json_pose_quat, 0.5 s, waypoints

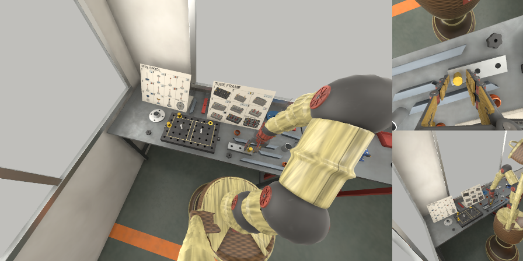R 390 -150 59, -1 0 -100, 43 90 0, 45. Base. Camera 41 194 891, 49 3 -87, 7 -100 0
{"arm": {"position": [0.390, -0.150, 0.059], "rotation": [0.004, -0.219, -0.976, 0.000], "gripper": 0.045}, "base": [0.000, 0.000, 0.000]}

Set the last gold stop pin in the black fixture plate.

{"arm": {"rotation": [0.005, -0.219, -0.976, 0.000], "gripper": 0.013}}
